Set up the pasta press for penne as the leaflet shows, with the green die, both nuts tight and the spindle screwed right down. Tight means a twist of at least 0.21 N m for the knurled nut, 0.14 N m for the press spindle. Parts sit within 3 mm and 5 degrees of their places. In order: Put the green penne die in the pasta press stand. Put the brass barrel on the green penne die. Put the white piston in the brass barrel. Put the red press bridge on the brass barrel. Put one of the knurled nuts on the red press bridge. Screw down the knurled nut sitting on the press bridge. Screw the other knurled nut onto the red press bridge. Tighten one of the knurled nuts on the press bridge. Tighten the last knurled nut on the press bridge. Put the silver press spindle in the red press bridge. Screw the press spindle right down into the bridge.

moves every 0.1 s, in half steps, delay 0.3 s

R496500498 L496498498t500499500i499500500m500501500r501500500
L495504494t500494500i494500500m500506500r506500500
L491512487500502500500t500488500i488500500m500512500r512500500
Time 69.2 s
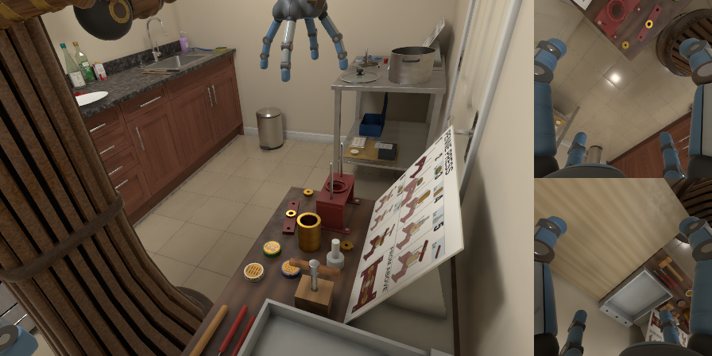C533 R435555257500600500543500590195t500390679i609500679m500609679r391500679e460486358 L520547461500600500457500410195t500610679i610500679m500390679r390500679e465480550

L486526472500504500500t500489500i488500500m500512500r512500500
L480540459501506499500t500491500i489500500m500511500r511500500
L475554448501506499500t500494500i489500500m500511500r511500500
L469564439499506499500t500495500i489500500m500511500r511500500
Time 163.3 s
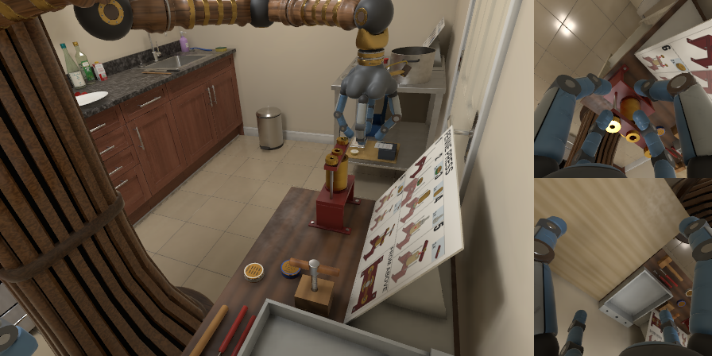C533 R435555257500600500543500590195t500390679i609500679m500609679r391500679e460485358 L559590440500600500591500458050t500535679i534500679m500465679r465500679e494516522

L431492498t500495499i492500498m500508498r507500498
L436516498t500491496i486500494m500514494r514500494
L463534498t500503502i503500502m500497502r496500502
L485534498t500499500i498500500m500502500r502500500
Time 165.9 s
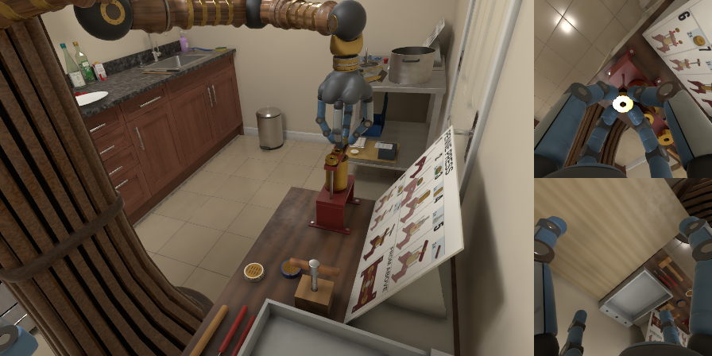C533 R435555257500600500543500590195t500390679i609500679m500609679r391500679e460485358 L544592439500600500591500458026t500523679i522500680m500477679r477500680e489517529

L496498498501578499500
L496498498501582499500i488504493m504512494r513496493
L496496498500580500500t500493496i489505494m505510495r512494494
L497496500499572501500i489506494m506510495
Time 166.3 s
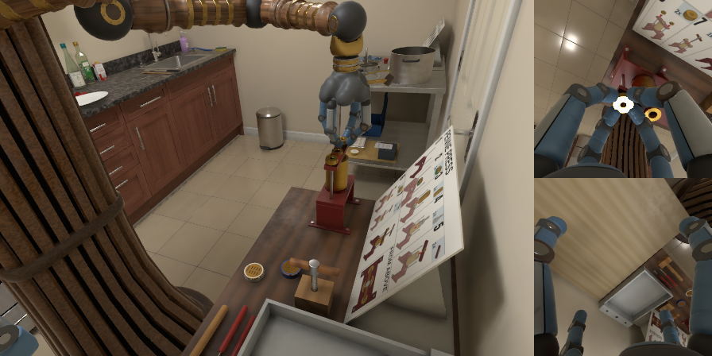C533 R435555258500600500543500590195t500390679i609500679m500609679r391500679e460485358 L544593439500600500569500427022t500521678i520497678m497479678r478503678e490517529

L497496500500562500500r511493494e503504495
L497496500500552500500i488507494m507511494r512493494
L497496500500542500500t500491495i486507492m507513493r514492492
L497496500500526500500t500490494i484508491m507515492r516492491
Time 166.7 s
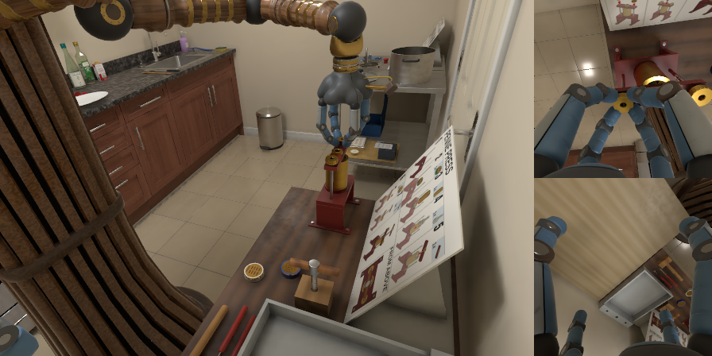C533 R435555257500600500543500590195t500390679i609500679m500609679r391500679e460485358 L544593439500600500518500402022t500521678i520497678m497479678r478503678e490514528

Lt500489494m508516492r517491491
Li484509491
Lr517490491
hold
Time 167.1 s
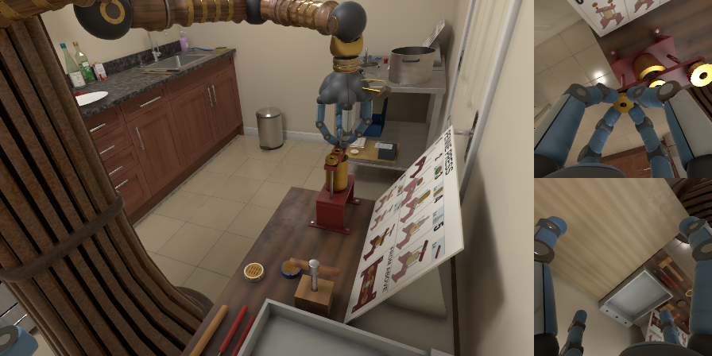C533 R435555257500600500543500590195t500390679i609500679m500609679r391500679e460485358 L544593439500600500493500400022t500521677i520497678m497479677r479503678e490514528

Li484510491m509515492r517489491
L497496500499512499500
L497496500499530499500
L497496500500548500500
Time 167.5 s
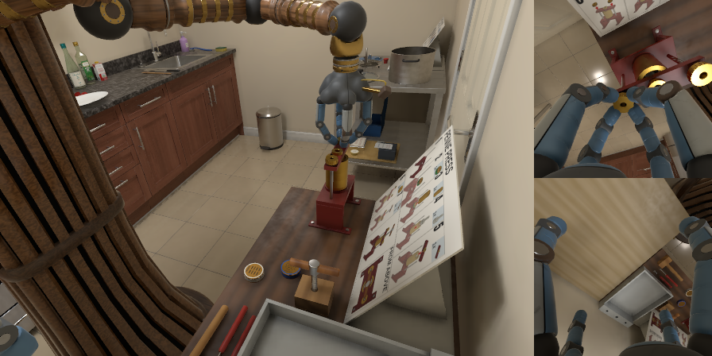C533 R435555257500600500543500590195t500390679i609500679m500609679r391500679e460485358 L544593439500600500493500400022t500521677i520498678m497479678r479502678e490514528

L497496500500562500500t499489494i483511490m509515491r516489490
L496496498500566500500
L496496498500562500500
L497496500500554500500
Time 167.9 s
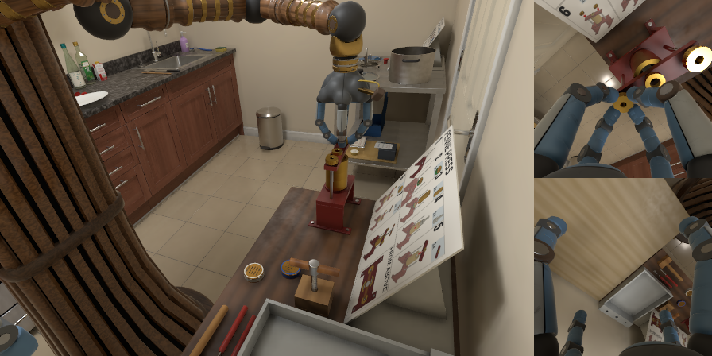C533 R435555257500600500543500590195t500390679i609500679m500609679r391500679e460485358 L544593439500600500467500405022t500521678i520498678m498479678r479502678e490513529

L497496500500546500500
L497496500501532499500t499489494i483512490m512515492r516488491
L497496500501516499500
hold
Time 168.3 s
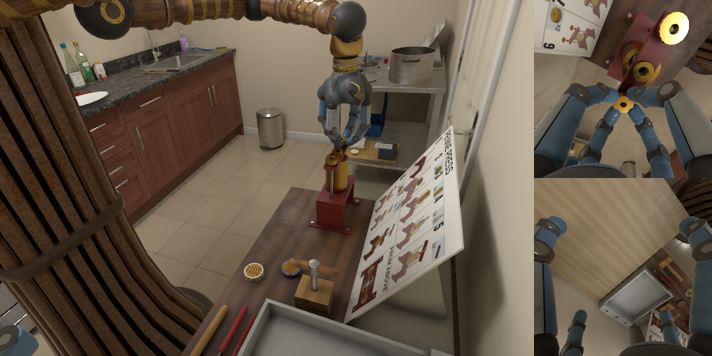C533 R435555257500600500543500590195t500390679i609500679m500609679r391500679e460485358 L544593439500600500431499427022t500521678i520498678m497479677r478502678e490511529

hold
Lt500494497i491504496m504508496r509496496
L497494500t500499500i499500500m500501500r501500500
Lt500501500i501500500m500499500r499500500
L497492500500504500500t500501500i502501500m501498500r498499500
L497490500t500502499i502501499m501498499r498498499
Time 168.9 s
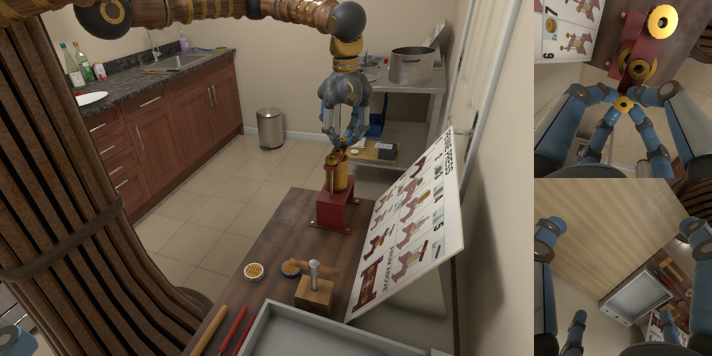C533 R435555257500600500543500590195t500390679i609500679m500609679r391500679e460485358 L544593439500600500425500434023t500522678i520497678m496479678r478503678e490510528

L496488498t500502499i502501499m501497499r498499499
L495480494t500503499i503501500r497499500
L493474490t500502500i504501500m501497500
L487474479t500502501i504501501m502497501r498499501
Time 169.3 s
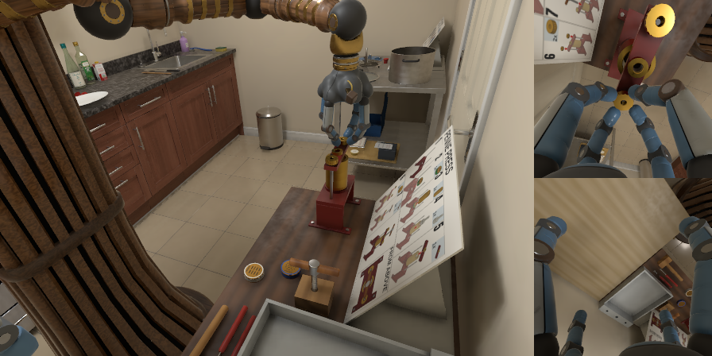C533 R435555258500600500543500590195t500390679i609500679m500609679r391500679e460485358 L544592439500600500424500435028t500525678i523497678m496477678r476502678e490510528

L481476466500496500500i503501501r498499501e515502478
L480480459500476500500t500501501i502501501m502498502r498499501e517504477
L480488459500452500500i501501500m502498501r499499500
L479492462500434500500i501501500r499499500
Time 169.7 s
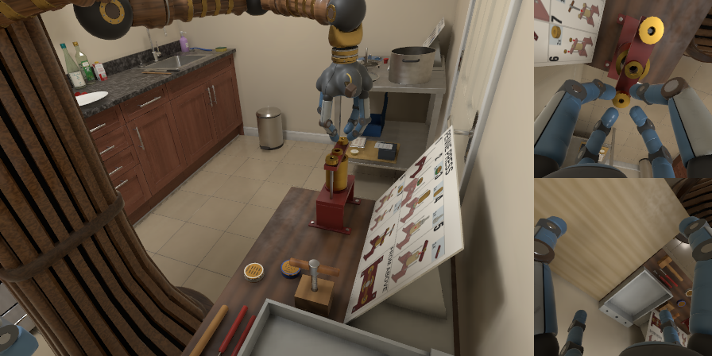C533 R435555258500600500543500590195t500390679i609500679m500609679r391500679e460485358 L542587436500600500424500435034t500528678i527498678m498473678r473502678e491507527

L479494462500422500500
L479498465500416500500
L481498464500416500500
L481500464499416499500e516514473
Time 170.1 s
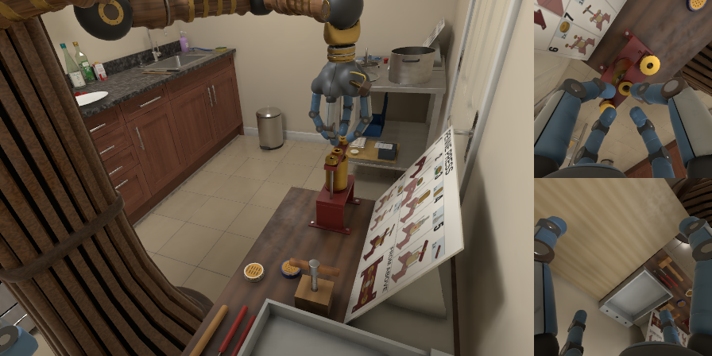C533 R435555257500600500543500590195t500390679i609500679m500609679r391500679e460485358 L539584427500600500456500410037t500528679i528500679m500471679r472500679e494507523

L481506464499416499500e514520474
L481510466500416500500e516518470
L483516472500414500500e513520475
L487522479500414500500e510526478
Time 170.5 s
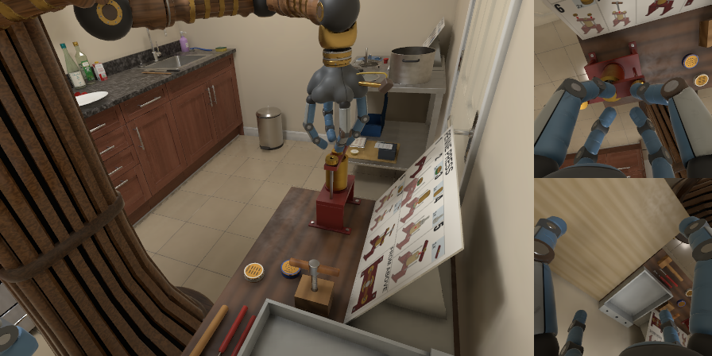C533 R435555257500600500543500590195t500390679i609500679m500609679r391500679e460485358 L535585420500600500520500402037t500528679i529500679m500471679r471500679e498508518

L492522488500424500500
L496518496500440500500
L496512498499466499500
L497506500499488499500
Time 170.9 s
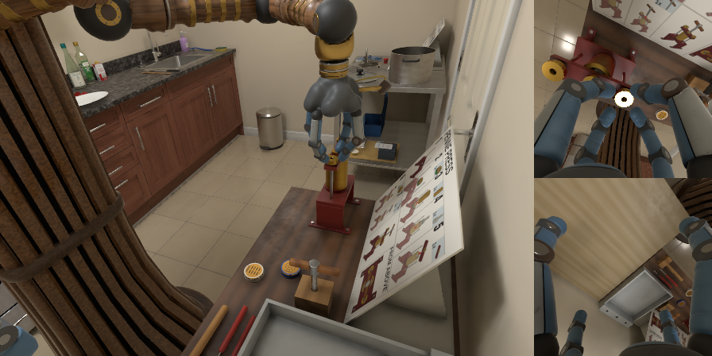C533 R435554257500600500543500590195t500390679i609500679m500609679r391500679e460485358 L533589414500600500575500434037t500528679i529500679m500471679r471500679e500512513

hold
hold
hold
hold
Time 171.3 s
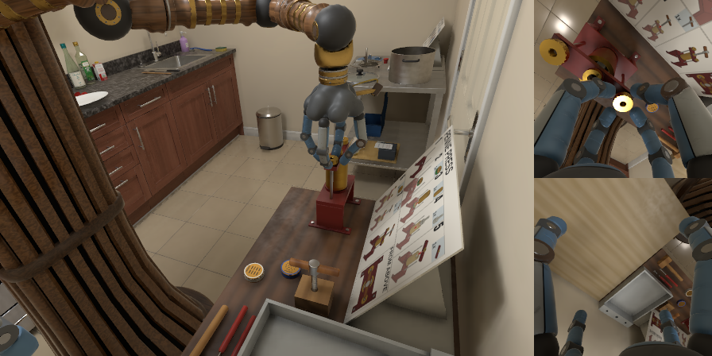C533 R435555258500600500543500590195t500390679i609500679m500609679r391500679e460485358 L532592414500600500588500453037t500528679i529500679m500471679r471500679e500515513

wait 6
L496500498t500495500i495500500m500505500r505500500
hold
Lt500495500i495500500m500505500r505500500
L496498498t500495500i495500500m500505500r505500500
Lt500498499i498500499m500503499r502500499
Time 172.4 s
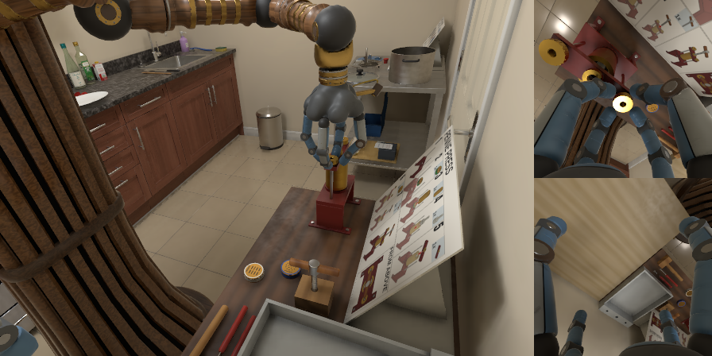C533 R435555257500600500543500590195t500390679i609500679m500609679r391500679e460485358 L532592414500600500588500453033t500526679i527500679m500473679r473500679e500515513

L496498498500504500500t500494497i492500496m500509496r508500496
L496500498501522499500t500490494i485500492m500515492r514500492
L497500500501546499500t500488493i482500490m500517490r517500490
L496498498500568500500i483501491
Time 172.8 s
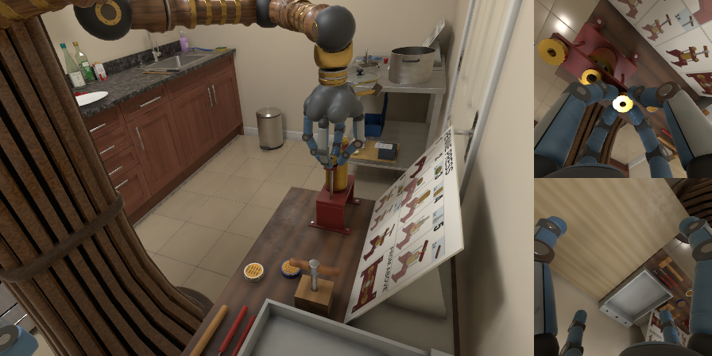C533 R435555257500600500543500590195t500390679i609500679m500609679r391500679e460485358 L532592414500600500588500452025t500522679i523500679m500477679r477500679e500515513

L496498498500584500500t500490495i487503493m503514492r514497493
L496498498500592500500t500489494i485504492m504516491r515496492e503496495
L496498498500592500500t500488494m505516491r517495491
L496498498500592500500
